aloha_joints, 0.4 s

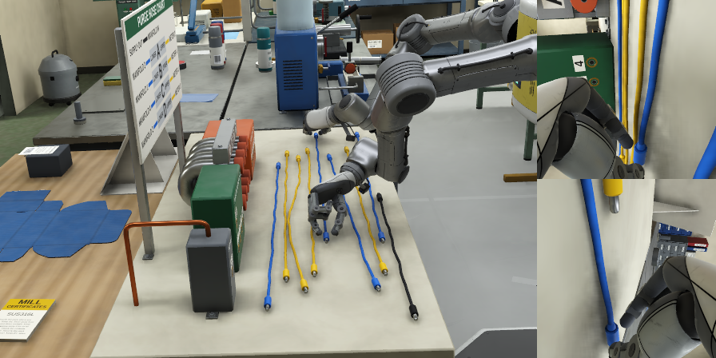R joints 51 68 -93 99 3 -78 65, 633 -536 21, 2 -82 -57, 100 0 4, 9, tips 16 33 134, 17 69 135, 7 47 80, -11 43 71. L joints 84 28 -124 102 40 -99 93, 637 209 22, 4 82 -57, -100 1 -5, 9, tips 16 -33 134, 17 -69 135, 7 -47 80, -11 -43 71. Torso joints 766. Base. Camera 703 1627 724, 4 -93 -37, -100 -2 -5
[1.473, 0.495, -2.167, 1.781, 0.702, -1.725, 1.622, 0.09, 0.016, -0.033, 0.134, 0.017, -0.069, 0.135, 0.007, -0.047, 0.080, -0.011, -0.043, 0.071, 0.887, 1.189, -1.627, 1.722, 0.058, -1.359, 1.141, 0.08, 0.016, 0.033, 0.134, 0.017, 0.069, 0.135, 0.007, 0.047, 0.080, -0.011, 0.043, 0.071, 0.766, 0.000, 0.000, 0.000]

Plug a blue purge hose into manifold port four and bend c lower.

[1.453, 0.485, -2.173, 1.754, 0.689, -1.712, 1.623, 0.03, 0.016, -0.037, 0.134, 0.017, -0.064, 0.135, 0.007, -0.047, 0.079, -0.011, -0.043, 0.071, 0.871, 1.175, -1.626, 1.696, 0.046, -1.341, 1.155, 0.02, 0.017, 0.038, 0.134, 0.017, 0.065, 0.135, 0.007, 0.047, 0.080, -0.011, 0.043, 0.071, 0.765, 0.000, 0.000, 0.000]
